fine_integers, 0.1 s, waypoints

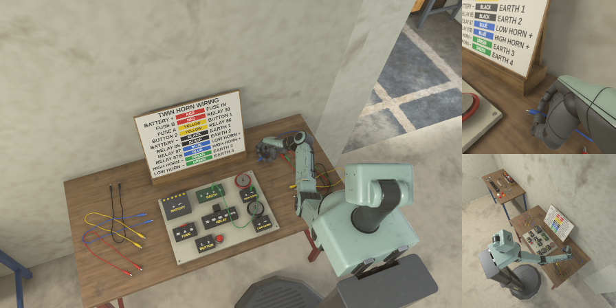R 697 -80 14, -13 45 -88, 96 29 0, 0, tips 23 42 128, 25 65 131, 8 54 77, -14 50 69. Base. Camera -202 447 1574, 52 -21 -83, -34 -94 3
69704,-7982,1402,-16244,-21865,-4031,0,2290,4182,12814,2497,6547,13074,823,5377,7731,-1354,5045,6913,0,0,0

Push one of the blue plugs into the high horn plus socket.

69740,-7971,3283,-16224,-21864,-4037,78,2306,4415,12707,2551,6279,12948,824,5299,7934,-1353,5035,6992,-1,0,8
